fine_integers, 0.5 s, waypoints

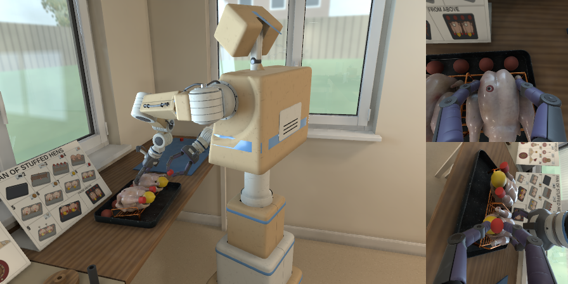R 388 84 132, 39 73 -56, 51 33 79, 18, tips 0 -18 146, 0 17 146. L 523 153 92, 51 20 -83, 37 -93 1, 61, tips 0 41 146, 0 -36 146. Base. Camera -467 912 659, 57 -76 -32, -81 -59 -3
38811,8398,13245,10386,24913,14235,1815,0,-1798,14568,0,1678,14641,52327,15269,9180,-28645,-5521,-8626,6065,0,4077,14552,0,-3647,14607,0,0,0

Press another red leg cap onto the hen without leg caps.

38709,9910,12625,10386,24912,14236,282,0,-1199,14375,0,780,14341,52183,15247,8964,-28654,-5500,-8537,4565,0,653,13646,0,915,12822,5,24,-2
